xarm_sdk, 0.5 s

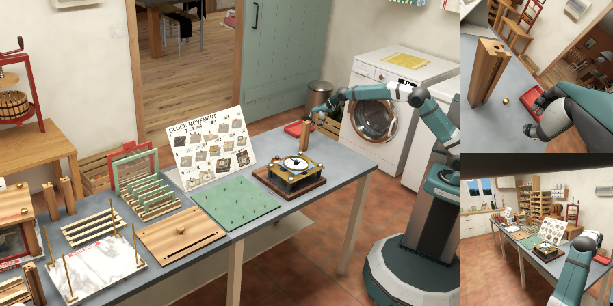R 59 -705 101, 4 1 -100, -8 -100 -1, 29, tips 15 25 124, 21 69 125, 4 68 125. Base. Camera 2038 14 1186, -72 -46 -53, -55 83 3
arm.set_servo_cartesian([58.6, -705.0, 100.5, -179.3, -2.1, -4.4])
arm.set_gripper_position(253)
arm.move_thumb(15.5, 25.1, 124.4)
arm.move_index(20.9, 68.8, 125.4)
arm.move_middle(4.2, 68.5, 125.3)
base.move(0.0, 0.0, 0.0)

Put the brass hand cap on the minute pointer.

arm.set_servo_cartesian([115.0, -755.6, 48.4, -180.0, -2.9, -1.2])
arm.set_gripper_position(246)
arm.move_thumb(15.4, 25.3, 124.4)
arm.move_index(20.9, 68.4, 125.4)
arm.move_middle(4.1, 68.2, 125.2)
base.move(0.1, 0.0, 0.0)
